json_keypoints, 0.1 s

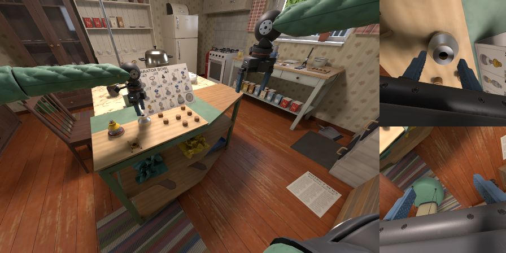R 602 -399 1054, 0 0 -100, 0 -100 0, 110. L 812 110 888, 0 0 -100, 97 -24 0, 60. Camera 140 -21 1263, 77 -18 -62, -23 -97 0
{"right": {"points": [602.2, -399.5, 1173.5, 601.9, -334.4, 1053.6, 602.0, -464.4, 1053.5]}, "left": {"points": [811.7, 109.6, 1007.6, 850.4, 100.0, 887.7, 773.1, 119.3, 887.6]}}

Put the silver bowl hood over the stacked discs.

{"right": {"points": [602.2, -399.2, 1173.7, 601.9, -334.0, 1053.8, 602.0, -464.0, 1053.6]}, "left": {"points": [812.3, 106.7, 1004.2, 851.4, 96.7, 884.4, 774.2, 116.2, 884.0]}}
